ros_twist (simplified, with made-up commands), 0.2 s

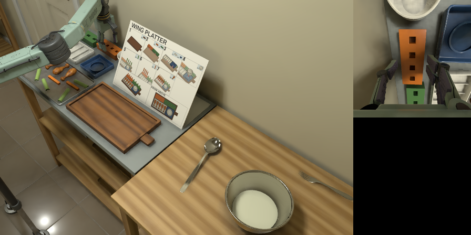R 863 -61 54, 4 0 -100, -100 4 -4, 69. Base. Camera 28 -1244 1035, 51 45 -74, 66 -75 0

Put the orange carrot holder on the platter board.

twist: {linear: {x: 0.000, y: 0.002, z: -0.072}, angular: {x: 0.00, y: 0.00, z: 0.00}}
gripper: {position: 0.069}
cmd_vel: {linear: {x: 0.000, y: 0.000}, angular: {z: 0.00}}
